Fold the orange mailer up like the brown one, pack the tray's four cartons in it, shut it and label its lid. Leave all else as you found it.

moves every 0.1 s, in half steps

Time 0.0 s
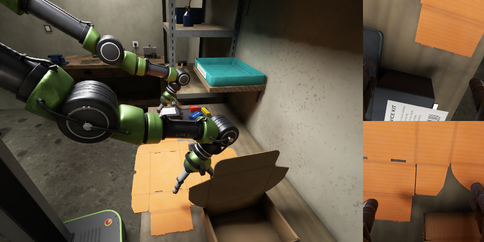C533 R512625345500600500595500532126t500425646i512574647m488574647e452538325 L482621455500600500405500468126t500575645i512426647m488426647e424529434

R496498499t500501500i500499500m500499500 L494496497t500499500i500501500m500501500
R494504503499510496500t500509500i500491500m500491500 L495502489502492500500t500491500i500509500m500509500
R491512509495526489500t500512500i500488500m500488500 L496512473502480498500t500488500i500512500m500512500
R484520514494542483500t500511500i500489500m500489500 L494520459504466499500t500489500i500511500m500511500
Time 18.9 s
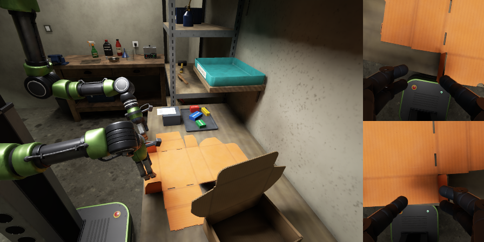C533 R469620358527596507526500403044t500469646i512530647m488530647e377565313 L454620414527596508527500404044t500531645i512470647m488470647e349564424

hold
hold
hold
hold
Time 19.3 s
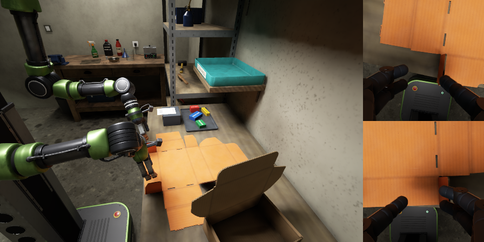C533 R471621359526596507527500404044t500469646i512530647m488530647e377565313 L455621414527596508527500404044t500531645i512470647m488470647e349564424

R494496497 L492498499
R492496497 L492498499
hold
L498498500
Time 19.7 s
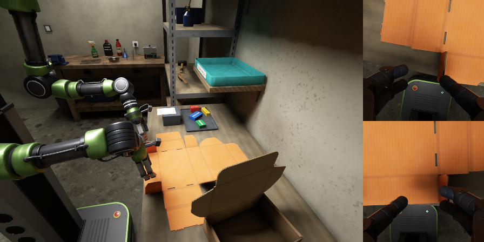C533 R470620358527596507527500404044t500469646i512530647m488530647e377565313 L454620414527596508527500404044t500531645i512470647m488470647e349564424

hold
hold
hold
R500502468500504500500t500506500i500495500m500495500 L508500475500504500500t500495500i500505500m500505500
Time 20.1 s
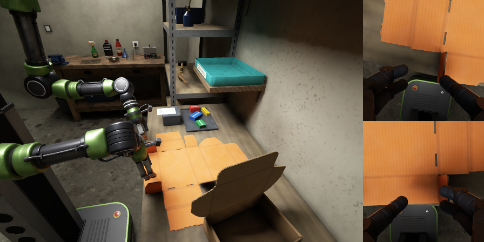C533 R470620358526596507527500404044t500469646i512530647m488530647e377565313 L454620414527596508527500404044t500531645i512470647m488470647e349564424

R504504440500508500500 L517504454500508500500
R507510436t500506500i500495500m500495500 L519510450498508500500t500495500i500505500m500505500
R504516454500506498500t500506500i500495500m500495500 L513516463498506500500t500495500i500505500m500505500
R501532476t500506500i500495500m500495500 L507532481t500495500i500505500m500505500
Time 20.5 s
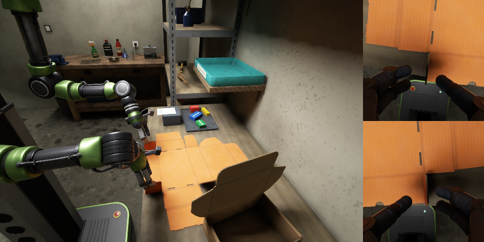C533 R471622349527596506523500403031t500476646i512524647m488524647e375564314 L457622406527596506523500403033t500525645i512476647m488476647e352564425

R499546492t500506500i500495500m500495500 L501544492t500495500i500505500m500505500
R498550500500500500500t500506500i500495500m500495500 L496550499t500495500i500505500m500505500
R498544502t500506500i500495500m500495500 L498544502t500495500i500505500m500505500
R498528500t500506500i500495500m500495500 L498528502t500495500i500505500m500505500
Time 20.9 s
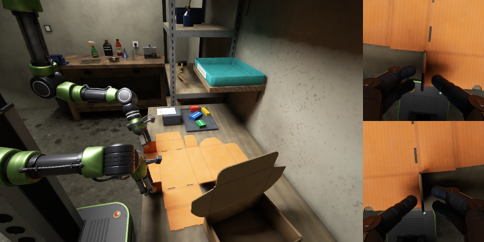C533 R471630348527596506522500403018t500483646i512519647m488519647e375565314 L458630406527596506522500403021t500519645i512482647m488482647e354564426

Rt500506500i500495500m500495500 L498514500t500495500i500505500m500505500
Rt500506500i500495500m500495500 Lt500495500i500505500m500505500
Rt500506500i500495500m500495500 Lt500495500i500505500m500505500
Rt500506500i500495500m500495500 Lt500495500i500505500m500505500
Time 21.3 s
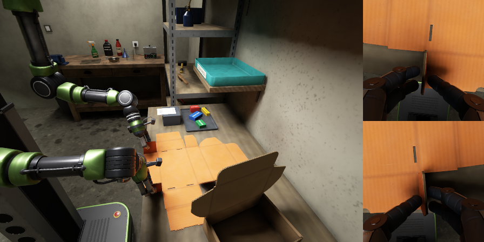C533 R471632348527596506522500402005t500490646i512513647m488513647e376565314 L458632406527596506522500403009t500513645i512487647m488487647e354564425

Ri500495500m500495500 Lt500495500i500505500m500505500
R496498499t500501500i500494500m500495500 L496498499t500495500i500505500m500505500
R492498501i500499499m500497499 L492498501t500495500i500505500m500505500
R473500504t500509496i500494497m500495498 L471498504t500497499i500503499m500503499
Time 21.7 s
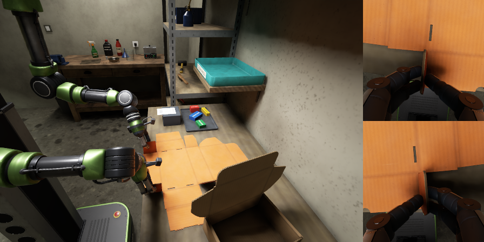C533 R471632348527596506522500402001t500492647i512510647m488509647e375565314 L458632406527596506522500403000t500509646i512491647m488492647e354564426

R454500508500498500500t500517491i500490495m500491495 L453500508t500491495i500508496m500507496
R448500509t500521488i500485493m500487493 L444500508500498500500t500484490i500513493m500512493
R454500508m500486493 L453500508t500482490i500514493m500513493
R473498506t500518490 L471498506i500515493m500513494
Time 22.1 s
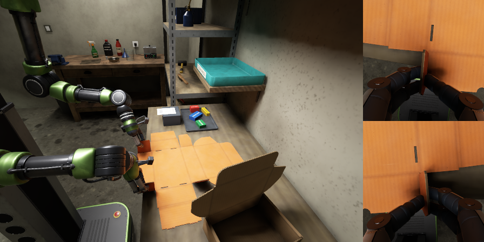C533 R463632349527596506523500403000t500495645i512510646m488509646e368563313 L449632407527596506523499403000t500507644i512492646m488493646e346563426

R488500502
R498500500
hold
L498500500
